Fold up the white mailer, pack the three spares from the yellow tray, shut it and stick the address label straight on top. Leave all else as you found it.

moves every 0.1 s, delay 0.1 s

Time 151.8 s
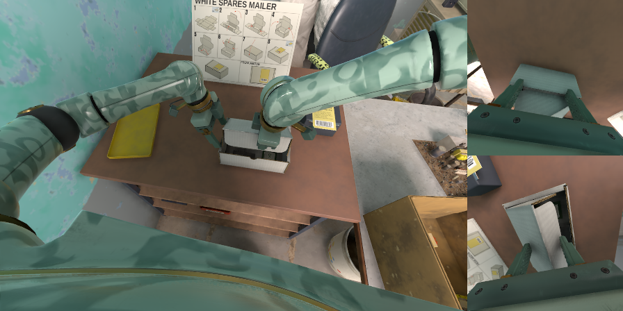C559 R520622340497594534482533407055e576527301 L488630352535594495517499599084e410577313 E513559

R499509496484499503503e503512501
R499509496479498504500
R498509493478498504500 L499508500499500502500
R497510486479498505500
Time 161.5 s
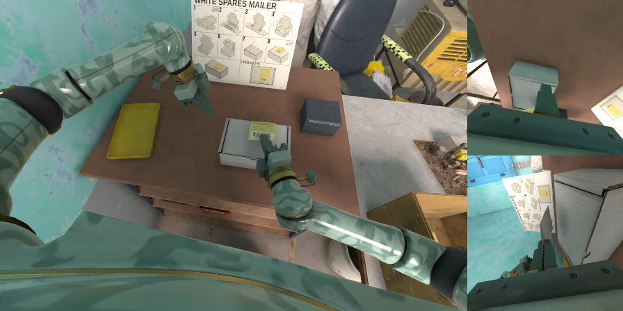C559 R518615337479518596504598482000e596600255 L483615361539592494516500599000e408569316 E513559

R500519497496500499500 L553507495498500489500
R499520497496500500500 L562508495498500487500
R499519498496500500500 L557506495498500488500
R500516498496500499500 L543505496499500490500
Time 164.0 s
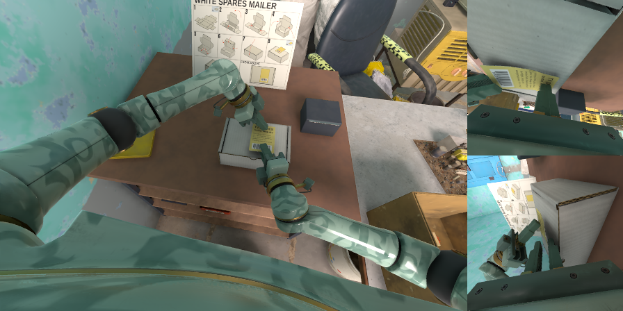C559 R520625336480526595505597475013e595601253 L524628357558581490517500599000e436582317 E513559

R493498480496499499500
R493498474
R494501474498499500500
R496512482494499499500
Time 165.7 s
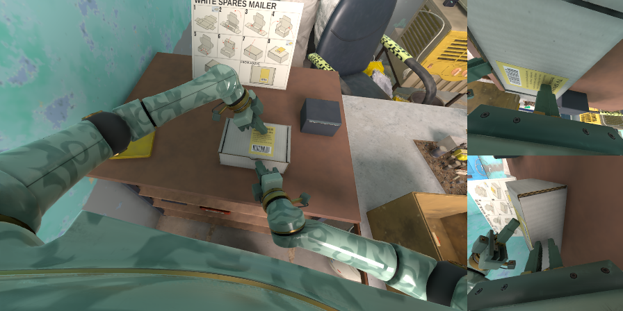C559 R517635326479540589509592461013e594603249 L523628351558581492516499599000e430584314 E513559

L495504471
R500500502500501500500 L495504471
L495504471
L496504473
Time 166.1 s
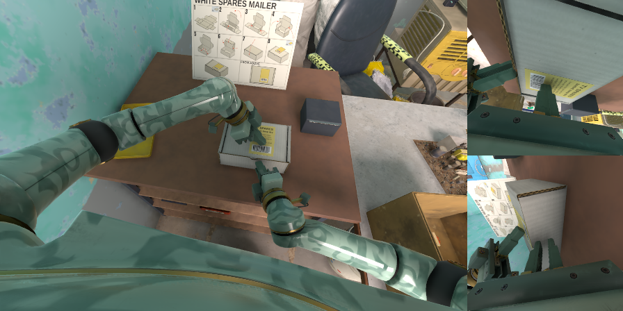C559 R517635326480540589508592461013e594604249 L521628340559581493515498599000e424587311 E513559

L496504476
L498503484
hold
hold
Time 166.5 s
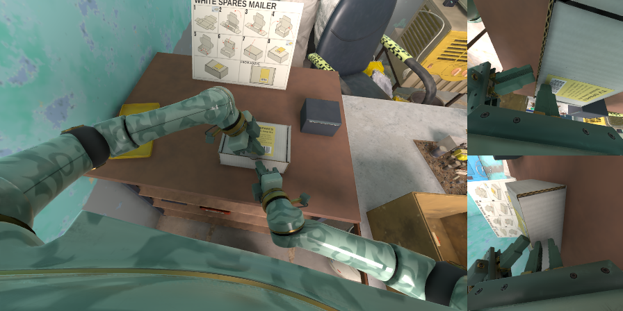C559 R517635326480540589508591460013e594604249 L520629334558581492516499599000e421587309 E513559

hold
R501493499493506499537 L491492498499501501540
R505484496487513498500 L480480500499500501540
R515468497484514498500 L463471507501496503531
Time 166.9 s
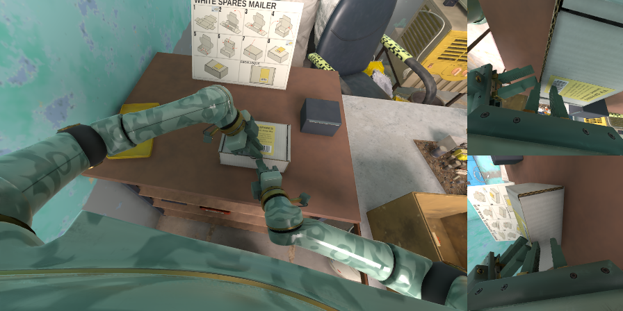C559 R518632325489549586505587451050e590606248 L516624334558581491516499599040e417585310 E513559

R527453502484512499500e491502505 L449471510503491506500
R536452506487507500500 L443470517506484510500
R540456510490502500500 L443473519508480513500
R536463509492500500500 L452478516508481512500
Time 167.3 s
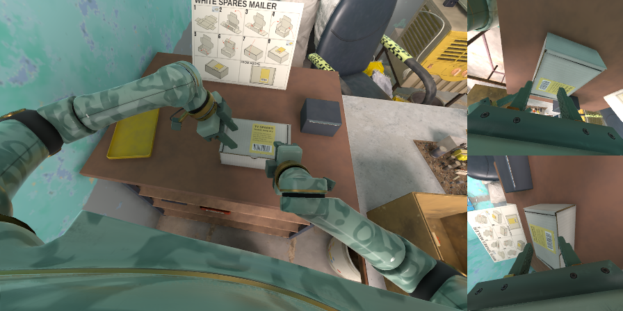C559 R532613328498565576500576435050e591604251 L493612340547588510495492600050e400573309 E513559

R527472507494500500500 L465484511506486510500
R515485504 L481491506503492506500
R505495501 L493497502
hold
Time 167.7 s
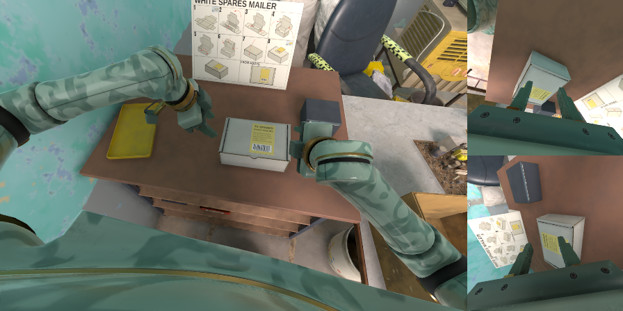C559 R539606330498569572500572431050e593602254 L483608343537591520482485597050e395568308 E513559

hold
hold
hold
hold
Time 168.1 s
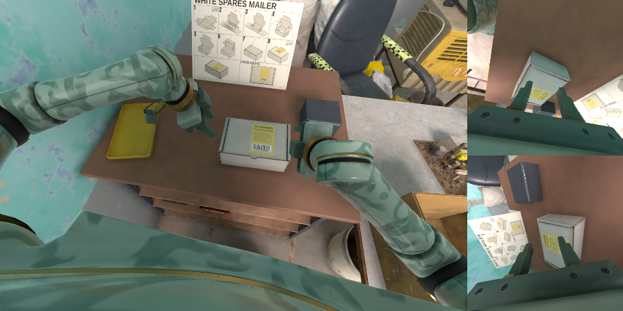C559 R539606330498569572500572431050e593602254 L483608343536591520482486597050e395568308 E513559

hold
hold
hold
hold
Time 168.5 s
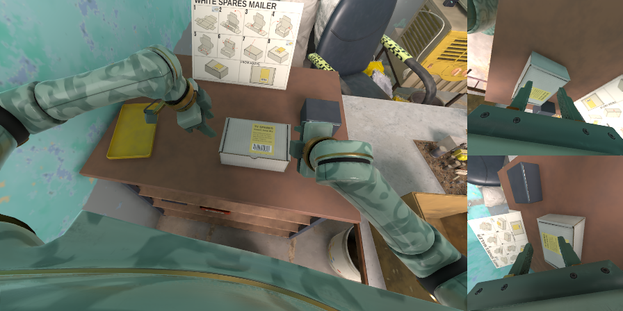C559 R539606330498569572500572431050e593602254 L483608343536591520482486597050e395567308 E513559

done
